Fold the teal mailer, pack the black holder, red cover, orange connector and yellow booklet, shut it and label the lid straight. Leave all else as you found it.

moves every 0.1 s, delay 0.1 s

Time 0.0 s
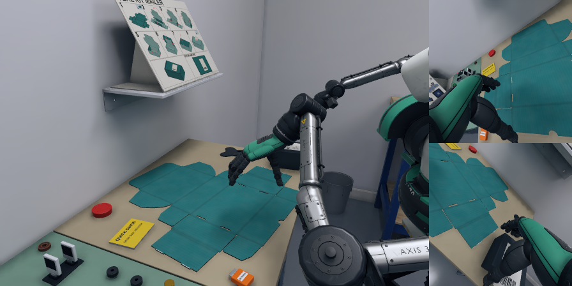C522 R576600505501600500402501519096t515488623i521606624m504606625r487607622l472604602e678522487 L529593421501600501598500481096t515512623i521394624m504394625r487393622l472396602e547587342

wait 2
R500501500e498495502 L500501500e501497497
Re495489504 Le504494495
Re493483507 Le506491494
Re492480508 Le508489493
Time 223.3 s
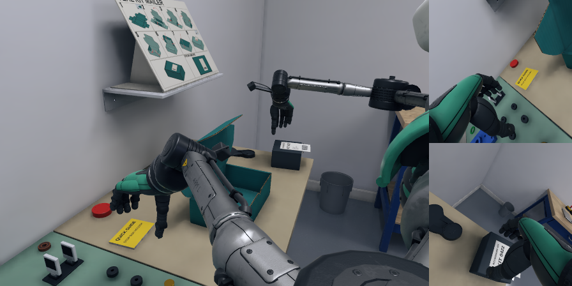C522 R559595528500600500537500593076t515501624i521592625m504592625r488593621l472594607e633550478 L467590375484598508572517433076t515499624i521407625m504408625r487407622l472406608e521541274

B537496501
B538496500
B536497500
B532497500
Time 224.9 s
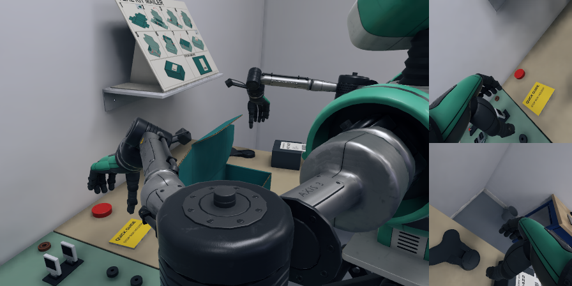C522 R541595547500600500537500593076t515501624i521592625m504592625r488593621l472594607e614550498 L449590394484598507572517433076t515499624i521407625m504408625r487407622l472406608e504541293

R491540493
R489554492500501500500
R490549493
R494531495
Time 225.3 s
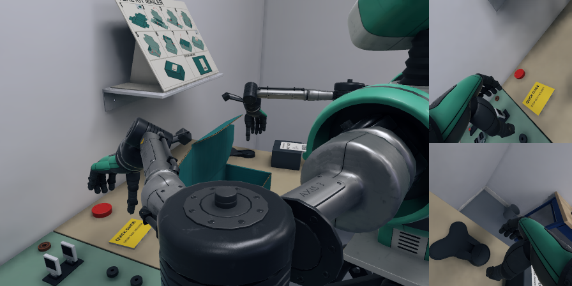C522 R538611545500600500537500593076t515501624i521592625m504592625r488593621l472594607e612555496 L449590394484598507572517433076t515499624i521407625m504408625r487407622l472406608e504541293

R497511497
hold
hold
hold
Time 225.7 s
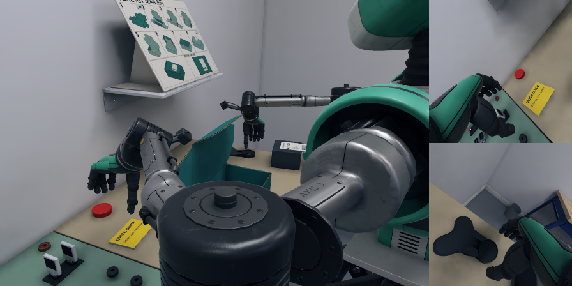C522 R537616544500600500538500593076t515501624i521592625m504592625r488593621l472594607e610559495 L449590394484598507572517433076t515499624i521407625m504408625r487407622l472406608e504541293

hold
hold
R501499501
hold
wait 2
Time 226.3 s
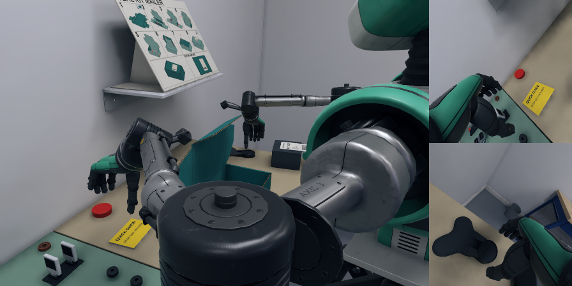C522 R537616544500600500538500593076t515501624i521592625m504592625r488593621l472594607e610559495 L449590394484598507572517433076t515499624i521407625m504408625r487407622l472406608e504541293

R498516500
R496531500e491509495
R496535500
R498524501
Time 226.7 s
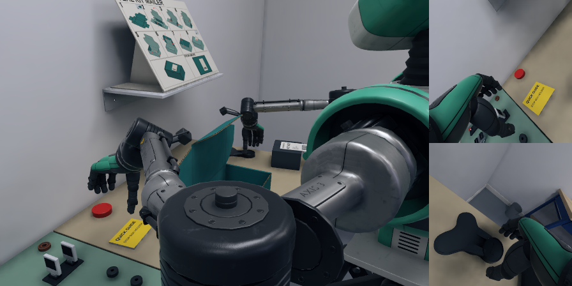C522 R536624544500600500537500593076t515501624i521592625m504592625r488593621l472594607e608561494 L449590394484598507572517433076t515499624i521407625m504408625r487407622l472406608e504541293

R500514500500500500500
hold
hold
Rm499501501
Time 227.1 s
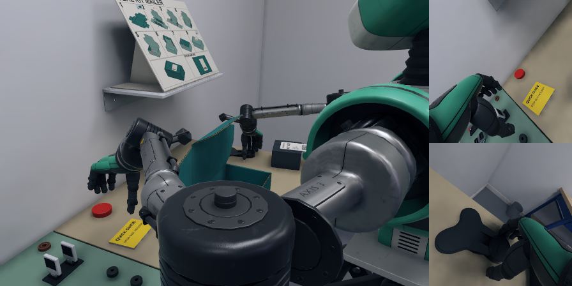C522 R536629544500600500537500593076t515501624i521592625m505592625r488593621l472594607e606563493 L449590394484598507572517433076t515499624i521407625m504408625r487407622l472406608e504541293

hold
Rt500506500i500493500m500494500r500494500l501495502
R501500500t500512500i500487500m500488500r500488500l501489502
Rt500513500i500487500m500488500r500488500l500488501
Rt500512500i500488500m500488500r500488500l500489500
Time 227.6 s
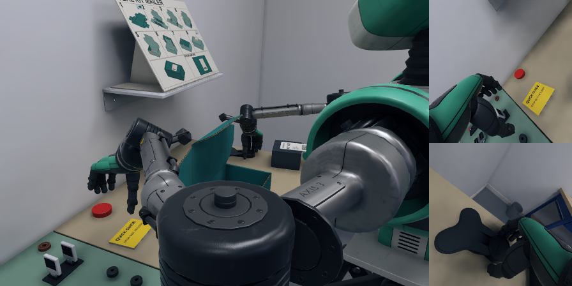C522 R536629544500600500537500593059t515509624i521582625m504584625r488584621l473585610e607563493 L449590394484598507572517433076t515499624i521407625m504408625r487407622l472406608e504541293

Rt500499500i500499500m500488500r500488500l500490500
Rt501500500m500501500r500496500l500497500
Rt501513499i500495500m500501500
Rt501526496i499489499m500499499
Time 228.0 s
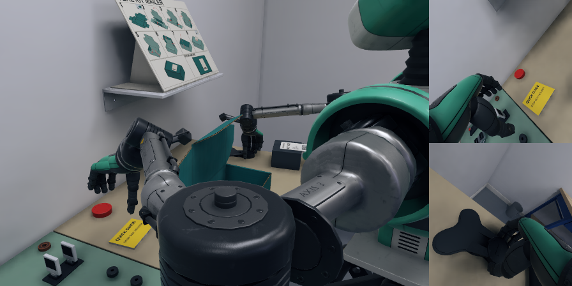C522 R536628544500600500537500593055t515509624i521579625m504579625r488573622l473576609e607563493 L449590394484598507572517433076t515499624i521407625m504408625r487407622l472406608e504541293

Rt501530495i499485498m500494499
Ri499484497m500492498
Rt502528494i500480497m500489498r500497500l500497500
hold
Rl500498500
